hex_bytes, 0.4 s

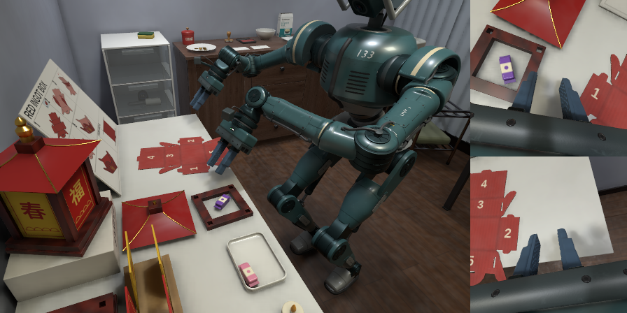R -138 446 1012, -59 77 -27, -40 1 91, 27. L -42 464 653, -54 76 -37, -56 1 83, 33. Base. Camera 534, 1 55 83, 100 -2 0

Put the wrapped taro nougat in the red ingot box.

800800800800800800C228586268149ED8095A3987800800800
